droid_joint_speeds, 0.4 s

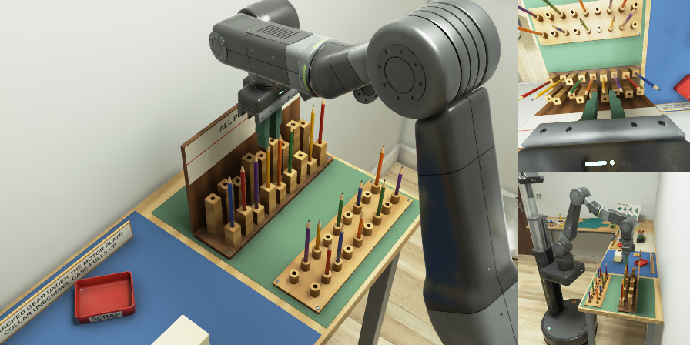R joints -1 35 69 0 76 -12, 604 -55 196, 0 0 -100, -23 97 0, 20. Torso joints 456. Base. Camera -34 456 890, 57 -44 -69, -61 -79 -1

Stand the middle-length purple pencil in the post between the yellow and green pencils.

[-0.09, -0.40, 0.45, 0.00, -0.04, 0.09, 0.82, 0.000, 0.000, 0.000, 0.000]
